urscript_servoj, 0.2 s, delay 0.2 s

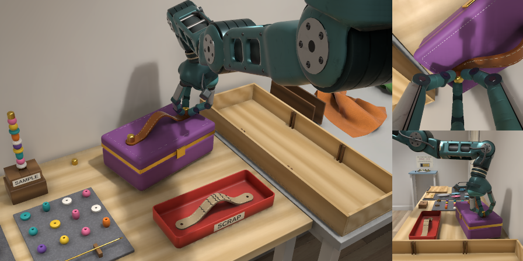R joints 31 60 28 -21 -103 -51, 566 -308 116, 26 5 -96, 91 31 26, 12, tips 0 -12 151, 13 8 152, -13 8 152. Torso joints 707. Base. Camera -95 508 754, 51 -66 -56, -78 -63 3
servoj([0.5419, 1.0451, 0.4941, -0.3609, -1.7909, -0.8885])
rq_move(235)
set_thumb([0.000, -0.012, 0.151])
set_index([0.013, 0.008, 0.152])
set_middle([-0.013, 0.008, 0.152])
set_torso([0.707])
set_base([0.000, 0.000, 0.0000])

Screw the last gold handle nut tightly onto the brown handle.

servoj([0.5670, 1.0677, 0.4530, 0.0323, -1.9213, 0.0548])
rq_move(255)
set_thumb([0.000, -0.001, 0.146])
set_index([-0.005, -0.003, 0.140])
set_middle([0.005, -0.001, 0.141])
set_base([0.000, 0.000, -0.0001])
